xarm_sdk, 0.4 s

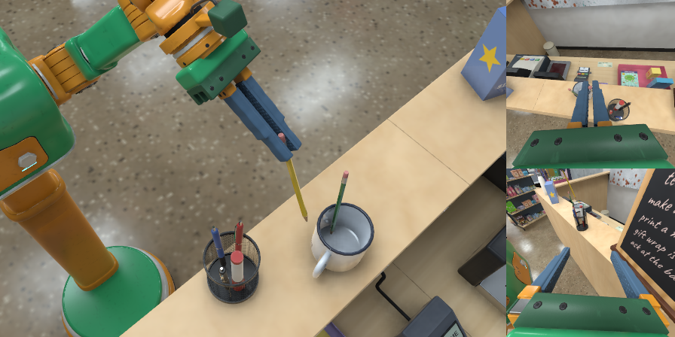R 322 -209 207, 48 77 -42, 79 -59 -18, 80. L 486 261 295, 76 17 -62, 20 -98 -3, 6. Camera 679 31 753, -37 35 -86, 66 75 2
right.set_servo_cartesian([322.4, -208.5, 206.8, -156.4, -62.9, 32.1])
right.set_gripper_position(850)
left.set_servo_cartesian([486.4, 261.4, 295.3, -177.7, -51.4, 9.6])
left.set_gripper_position(69)

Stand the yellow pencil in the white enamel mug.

right.set_servo_cartesian([323.3, -206.6, 206.9, -156.5, -62.9, 32.2])
left.set_servo_cartesian([519.9, 305.4, 235.8, -174.9, -47.2, 12.6])
left.set_gripper_position(4)
